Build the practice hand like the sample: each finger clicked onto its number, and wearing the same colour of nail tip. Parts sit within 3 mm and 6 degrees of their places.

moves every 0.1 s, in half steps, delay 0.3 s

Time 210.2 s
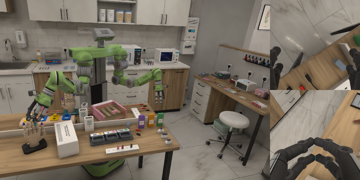C522 R370634461458577453426501567000t519492646i518505646m482508646r482492646e398623558 L567674626520596483468490406126t518574647i518426647m482426647r482574647e499652674

hold
B498505497
B494513492
B489524486
B484533481
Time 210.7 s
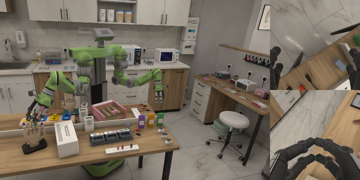C522 R370634461458578453426501567000t519492646i518505646m482508646r482492646e398623558 L567674626520596483468490406126t518574647i518426647m482426647r482574647e498652674

Ri500496499 B480542475
B477550471
B474556467
R501500502 B472560465
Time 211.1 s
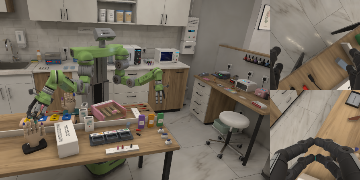C522 R366635471456578455429501570000t519492646i518506646m482508646r482492646e398623568 L568674629520596482465490407126t518574647i518426647m482426647r482574647e502652680

B472563463
B471565462
B471564462
B472562463
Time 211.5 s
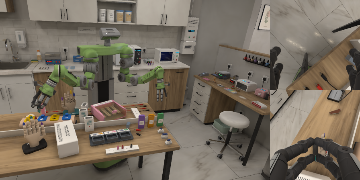C522 R357634501452578459435501576000t519492646i518505646m482508646r482492646e397623593 L573674639518596480457490410126t518574647i518426647m482426647r482574647e511652696

B474558466
B475554468
B478547472
B482539477
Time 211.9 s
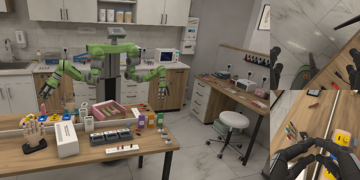C522 R350634536448577464444501583000t519492646i518505646m482508646r482492646e400623623 L579674650516596478447490416126t518574647i518426647m482426647r482574647e524652712

B486530482
B490521487
B495511493
B499507496
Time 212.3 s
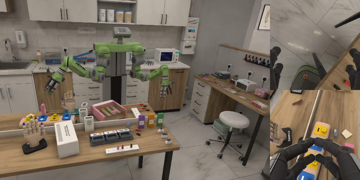C522 R347633563445577468451501587000t519492646i518505646m482508646r482492646e404623645 L585674658514596477440489420126t518574647i518426647m482426647r482574647e535652724

B502515492
B504529483
B506544475
B507554469
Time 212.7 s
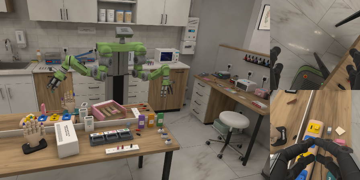C522 R347634571445577469453501588000t519492646i518505646m482508646r482492646e406623652 L587674659513596477438489422126t518574647i518426647m482426647r482574647e539652727

B508561466
B509563464
B509561464
B508554468
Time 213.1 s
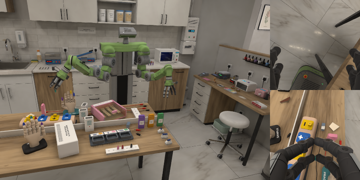C522 R350634583443578473459501591000t519492646i518505646m482508646r482492646e415623661 L595674656512596476434490426126t518574647i518426647m482426647r482574647e553652727

B507544474
B505531481
B502516490
hold
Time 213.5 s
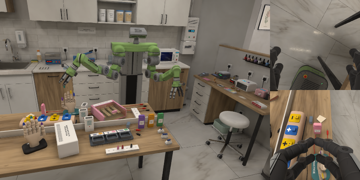C522 R359634602440577479468501595000t519492646i518505646m482508646r482492646e430623673 L610674650509596475426489433126t518574647i518426647m482426647r482574647e574652726

hold
hold
hold
hold
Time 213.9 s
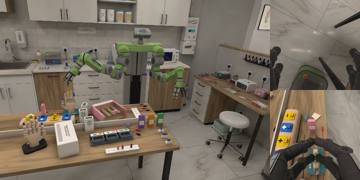C522 R363633609439577481471501596000t519492646i518505646m482508646r482492646e435623677 L615674648508596474424489436126t518574647i518426647m482426647r482574647e581652724

hold
hold
hold
hold
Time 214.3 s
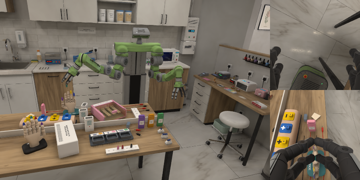C522 R361634608440578481471501596000t519492646i518505646m482508646r482492646e435623677 L614674648509596475424490436126t518574647i518426647m482426647r482574647e581652724

hold
hold
hold
R508516498
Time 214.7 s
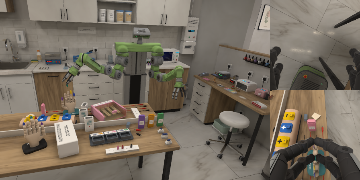C522 R361634608440578481471501596000t519492646i518505646m482508646r482492646e435623677 L614674648509596474424490436126t518574647i518426647m482426647r482574647e581652724

R510536492500498500500
R510548492
R505544497500498500500
R504536500
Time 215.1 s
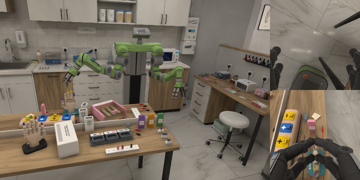C522 R362635608440578481471501596000t519492646i518505646m482508646r482492646e435624677 L614674648508596475424490436126t518574647i518426647m482426647r482574647e581652724

R503524501
R503512501
R502502504
hold
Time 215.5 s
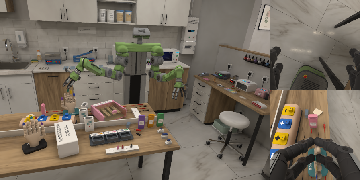C522 R363645607440578481470501595000t519492646i518505646m482508646r482492646e437630678 L614674648509596475424490436126t518574647i518426647m482426647r482574647e581652724

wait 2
R500498504
R497498506
R498500505
R500502504
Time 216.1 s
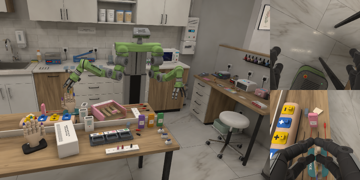C522 R363647607440578481470501595000t519492646i518505646m482508646r482492646e437631678 L614674648509596475424490436126t518574647i518426647m482426647r482574647e581652724

R502504504
R502504504
R502502504
R501502502
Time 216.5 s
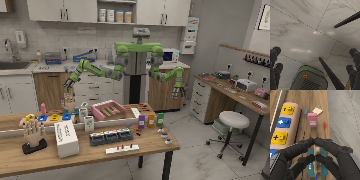C522 R362647607440578481470501595000t519492646i518505646m482508646r482492646e437632678 L614674648509596475424490436126t518574647i518426647m482426647r482574647e581652724

hold
hold
hold
R502500504
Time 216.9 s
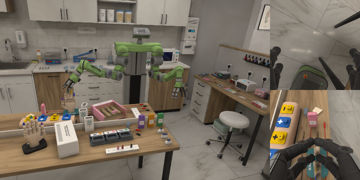C522 R362648607440578481470501595000t519492646i518505646m482508646r482492646e437632679 L614674648509596475424490436126t518574647i518426647m482426647r482574647e581652724

hold
R502500504
hold
Rt500499500i500500499m500498499r500501499
